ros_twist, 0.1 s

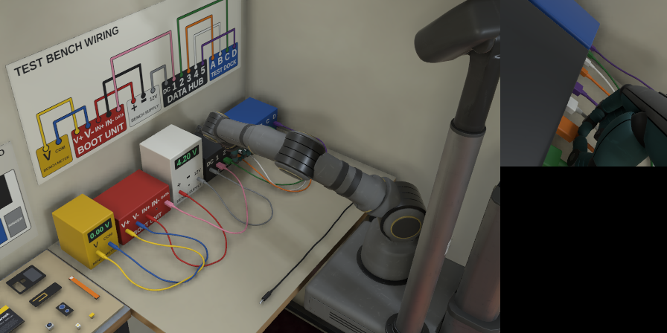R 559 -76 36, 10 -7 -99, -17 -98 6, 0, tips 13 33 91, 16 45 92, 5 37 59. Base. Camera -228 942 995, 47 -64 -61, -80 -61 2

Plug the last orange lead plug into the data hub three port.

twist: {linear: {x: 0.016, y: 0.008, z: 0.002}, angular: {x: 0.00, y: 0.00, z: 0.00}}
gripper: {position: 0.000}
thumb: {thumb_x: 0.000, thumb_y: 0.000, thumb_z: 0.000}
index: {index_x: 0.000, index_y: 0.000, index_z: 0.000}
middle: {middle_x: 0.000, middle_y: 0.000, middle_z: 0.000}
cmd_vel: {linear: {x: 0.000, y: 0.000}, angular: {z: 0.00}}
